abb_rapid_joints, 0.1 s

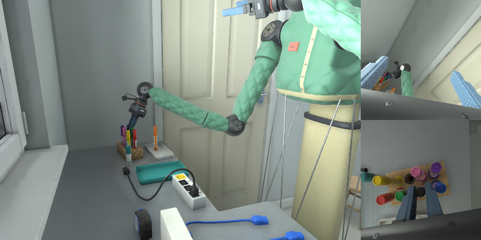R joints 28 -7 21 93 -4 -93 152, 878 -351 141, 43 6 -90, 14 -99 0, 16. L joints 49 51 -31 144 61 -43 -132, 579 78 659, 52 -85 -7, -78 -51 36, 110. Torso joints 836. Camera 1083 837 503, -36 -89 -26, -93 38 0
T_ROB_R: MoveAbsJ [27.7,-7.2,21.1,93.2,-4.0,-93.4,151.8], vmax, fine, tool0;
T_ROB_R: g_MoveTo 16.1;
T_ROB_L: MoveAbsJ [48.7,51.3,-30.7,143.8,61.0,-43.3,-132.2], vmax, fine, tool0;
T_ROB_L: g_MoveTo 110.0;
Set_torso [836.1];

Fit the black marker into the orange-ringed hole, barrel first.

T_ROB_R: MoveAbsJ [27.6,-7.2,21.1,93.0,-4.0,-93.2,151.8], vmax, fine, tool0;
T_ROB_R: g_MoveTo 31.1;
